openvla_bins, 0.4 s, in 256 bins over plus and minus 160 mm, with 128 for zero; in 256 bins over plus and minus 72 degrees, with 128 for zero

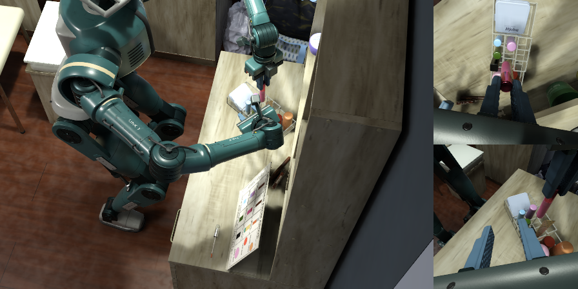R 93 -94 1856, -26 -34 90, 84 -53 5, 36. L 143 -187 1905, 4 56 83, 80 -51 31, 16. Base. Camera 1722, 1 -52 -86

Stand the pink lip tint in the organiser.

128 128 128 128 128 128 84 133 141 157 133 117 121 1 128 128 128
